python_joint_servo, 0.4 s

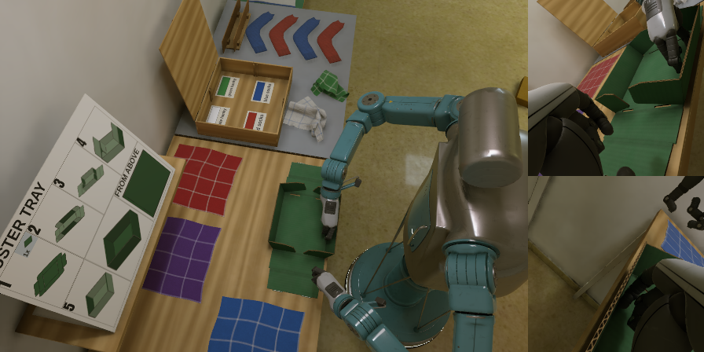R joints 71 22 -85 100 75 -54 -22, 400 39 12, 0 0 -100, -9 100 0, 38, tips 15 10 114, 15 83 115, 6 44 75. L joints -23 68 15 136 68 -40 -5, 385 270 84, 16 -15 -97, -75 63 -22, 26, tips 16 -18 107, 16 -75 108, 6 -44 74. Torso joints 250. Base. Camera 467 628 1256, 13 -50 -85, -97 -25 0
right.servo_j([1.239, 0.390, -1.486, 1.751, 1.317, -0.934, -0.392])
right.gripper.move(0.038)
right.move_thumb(0.015, 0.010, 0.114)
right.move_index(0.015, 0.083, 0.115)
right.move_middle(0.006, 0.044, 0.075)
left.servo_j([-0.404, 1.182, 0.266, 2.378, 1.178, -0.706, -0.090])
left.gripper.move(0.026)
left.move_thumb(0.016, -0.018, 0.107)
left.move_index(0.016, -0.075, 0.108)
left.move_middle(0.006, -0.044, 0.074)
torso.move(0.250)
base.move(0.000, 0.000, 0.000)

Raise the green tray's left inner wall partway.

right.servo_j([1.213, 0.411, -1.502, 1.849, 1.226, -0.930, -0.271])
right.gripper.move(0.039)
right.move_thumb(0.015, 0.011, 0.114)
right.move_index(0.015, 0.084, 0.115)
left.servo_j([-0.632, 1.031, 0.365, 2.319, 1.480, -0.526, -0.623])
left.gripper.move(0.027)
left.move_thumb(0.016, -0.019, 0.107)
left.move_index(0.016, -0.076, 0.108)
